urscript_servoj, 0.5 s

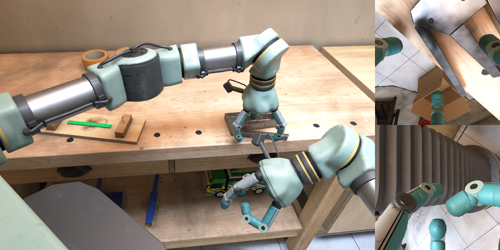R joints 74 41 -75 95 -81 105 -115, 392 -100 50, -57 59 -58, 40 -41 -82, 10, tips 0 0 146, 17 9 109, -17 10 108. L joints 90 -6 -81 37 -134 109 43, 652 -30 35, 9 -5 -99, 82 58 5, 95, tips 0 60 146, 46 -26 147, -47 -27 146. Torso joints 300. Camera 84 -230 527, 60 47 -64, 63 -78 2
servoj([1.2893, 0.7198, -1.3058, 1.6573, -1.4149, 1.8379, -2.0043]) # right
rq_move(238) # right
set_thumb([0.000, 0.000, 0.146]) # right
set_index([0.017, 0.009, 0.109]) # right
set_middle([-0.017, 0.010, 0.108]) # right
servoj([1.5741, -0.1042, -1.4124, 0.6456, -2.3313, 1.8966, 0.7461]) # left
rq_move(84) # left
set_thumb([0.000, 0.060, 0.146]) # left
set_index([0.046, -0.026, 0.147]) # left
set_middle([-0.047, -0.027, 0.146]) # left
set_torso([0.300])

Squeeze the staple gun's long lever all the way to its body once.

servoj([1.2902, 0.7197, -1.3054, 1.6574, -1.4145, 1.8385, -2.0038]) # right
rq_move(237) # right
servoj([1.6919, -0.0364, -1.3727, 0.8603, -2.3615, 2.0895, 0.7982]) # left
rq_move(88) # left
set_thumb([0.000, 0.055, 0.146]) # left
set_index([0.047, -0.027, 0.147]) # left
set_middle([-0.047, -0.028, 0.146]) # left
